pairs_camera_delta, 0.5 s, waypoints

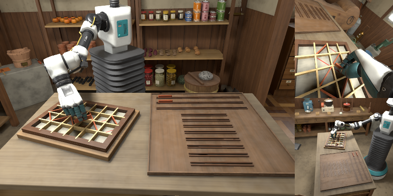R -258 73 812, 16 83 54, 49 41 -77, 0, tips 15 40 125, 21 56 125, 3 55 124, -9 38 59, -21 38 54. Base. Camera 531, -3 -87 -50

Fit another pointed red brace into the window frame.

position x=+1 y=+6 z=+3 rotation rx=+0.8 ry=-0.9 rz=-2.9 grip=-1 thumb thumb_x=+1 thumb_y=+12 thumb_z=-4 index index_x=+0 index_y=-5 index_z=-2 middle middle_x=+0 middle_y=-5 middle_z=-2 ring ring_x=+0 ring_y=+0 ring_z=+0 little little_x=+1 little_y=+0 little_z=+0
